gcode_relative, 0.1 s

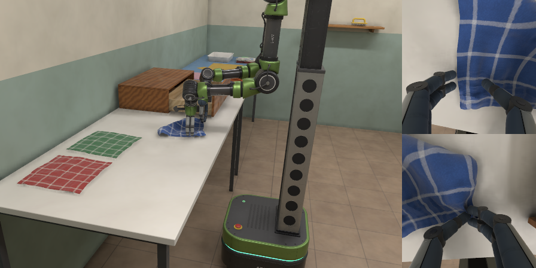R 404 11 30, 0 0 -100, 0 -100 0, 0, tips 0 -7 145, 12 6 146, -12 4 146. L 424 194 28, 0 0 -100, 21 -98 0, 45, tips 0 32 145, 12 -31 146, -12 -30 146. Base. Camera 23 1727 642, 20 -91 -37, -97 -23 3

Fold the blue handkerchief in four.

T2 G91 G1 X0.7 Y0.1 Z8.1 A0.0 B0.0 C0.0 S48.2
